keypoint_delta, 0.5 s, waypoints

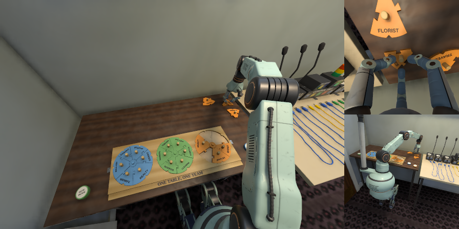R 389 536 596, 0 100 0, -85 0 52, 30, tips 0 -23 146, 20 12 146, -20 11 146. Base. Head -13 50. Camera 1367, 0 76 65, 100 0 0

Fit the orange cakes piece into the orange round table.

R500520500487500508513500492t500508500i493496500m506497500 B500500500
